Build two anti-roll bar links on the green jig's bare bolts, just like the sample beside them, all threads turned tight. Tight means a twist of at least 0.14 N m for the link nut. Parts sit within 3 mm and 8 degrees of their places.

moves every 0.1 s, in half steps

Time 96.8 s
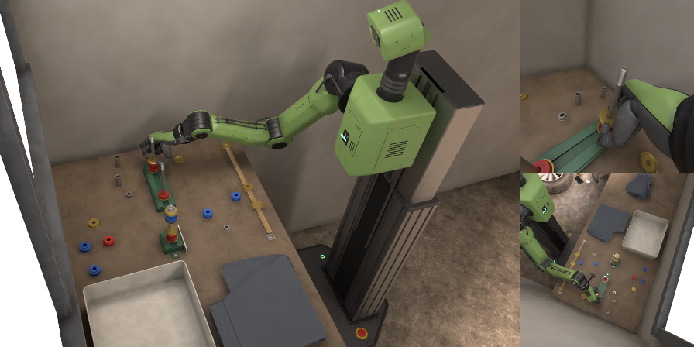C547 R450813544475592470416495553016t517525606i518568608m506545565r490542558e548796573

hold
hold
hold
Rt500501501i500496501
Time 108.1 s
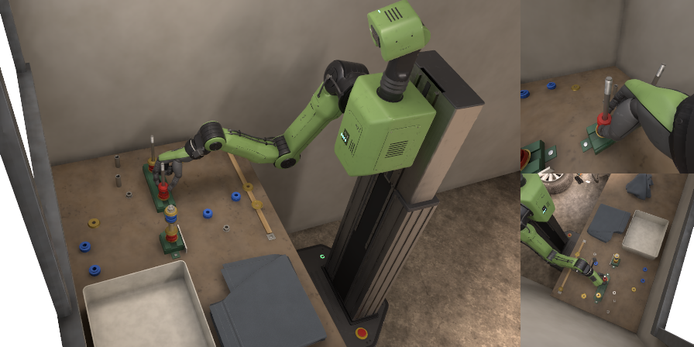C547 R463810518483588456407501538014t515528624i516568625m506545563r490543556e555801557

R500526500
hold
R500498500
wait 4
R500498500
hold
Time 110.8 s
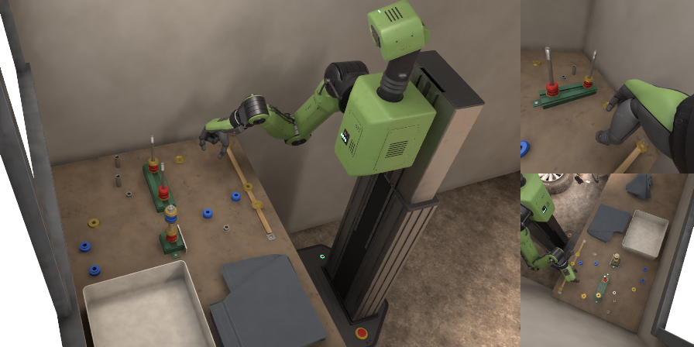C547 R497798548489598481413500549029t515517624i515577625m506544574r490540566e565800583

R501500501
hold
hold
B500500508
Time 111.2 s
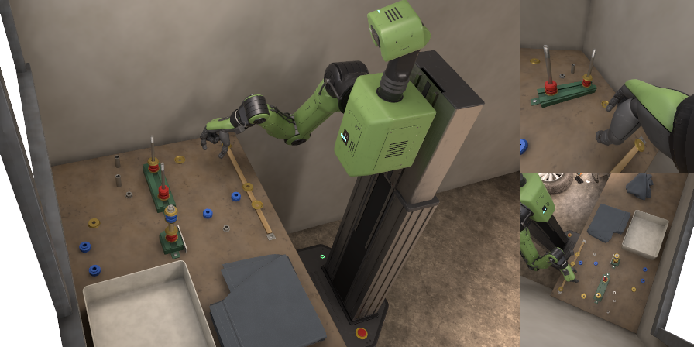C547 R497798548490598482413500550029t515517624i515577625m506544574r490540566e565800583

B500500521
R499500499 B500500538
R499500496 B500500552
B500500563
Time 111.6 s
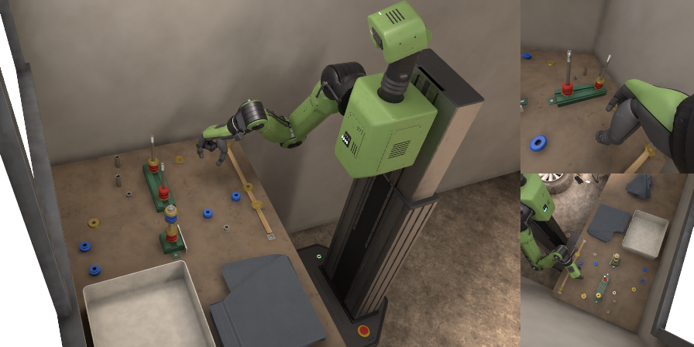C547 R495798537492598481409500541029t515517624i515577625m506544574r490540566e559800578

B500500570
B500500575
B500500575
B500500572
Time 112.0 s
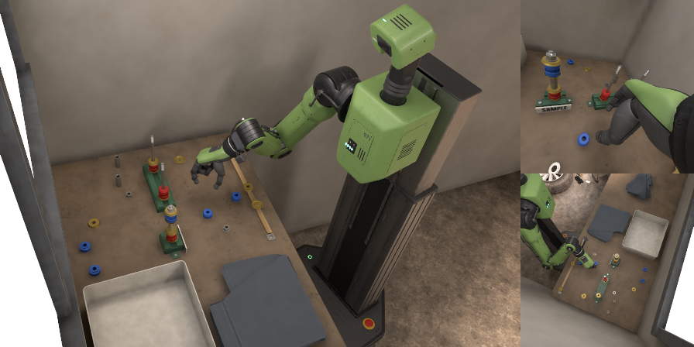C547 R495798510496598479402500521029t515517624i515577625m506544574r490540566e549800564

B500500565
B500500556
B500500543
B500500529
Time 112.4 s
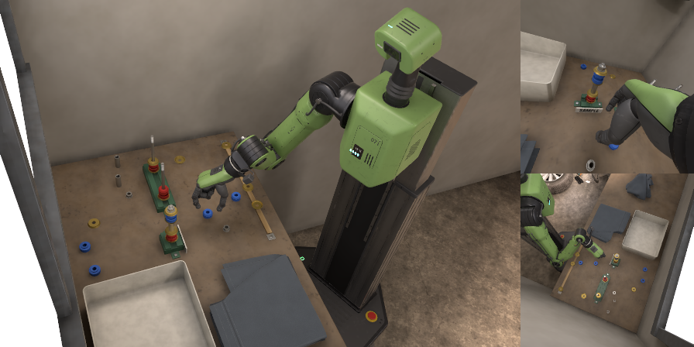C547 R499798490499598479400500505029t515517624i515577625m506544574r490540566e543800552

B500500513
R500500503
hold
hold
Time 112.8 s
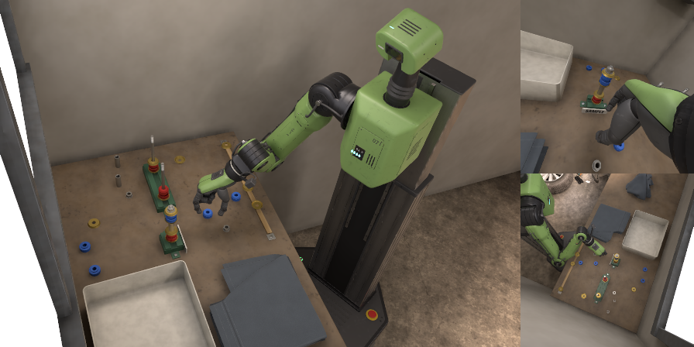C547 R500798487500598479400500503029t515517624i515577625m506544574r490540566e542800550

hold
hold
R480492511503504506500
R456482524507510510500
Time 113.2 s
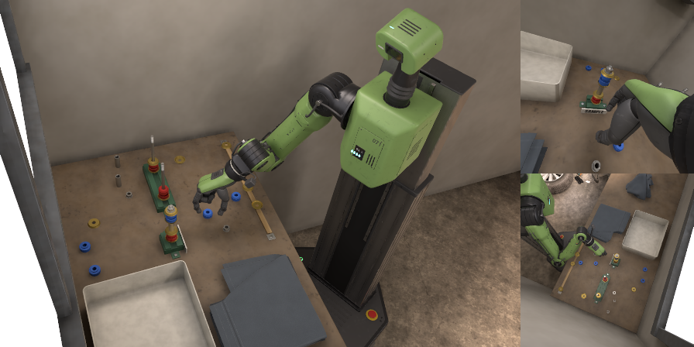C547 R498798488498598480400499504029t515517624i515577625m506544574r490540566e541799551

R432474537510516516500
R416470544511520517500
R409466548511524517500
R408466552510528516500
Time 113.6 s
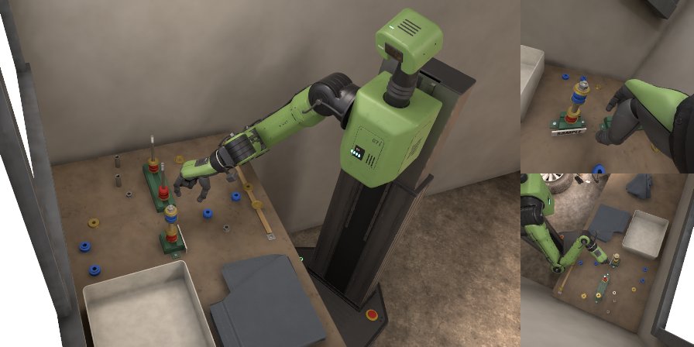C547 R482792497485598488402487516029t515517624i515577625m506544574r490540566e529791557

R408470555510530513500
R406474556507532510500
R411482558504536507500
R419494555501538504500
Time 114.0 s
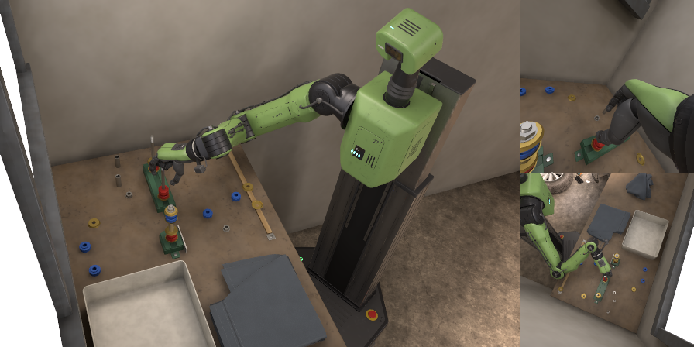C547 R462787508477597498410479538029t515517624i515577625m506544574r490540566e519781561

R429506554497540500500
R438514548496540499500
R445522547494538497500
R449526548494538497500
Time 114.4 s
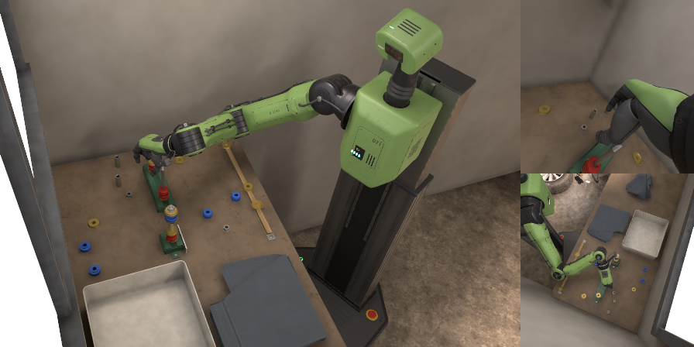C547 R449790518478598501423482562029t515517624i515577625m506544574r490540566e514777560

R453530549494538497500
R453532549494538497500
R455536551493538496500
R455538554493540499500
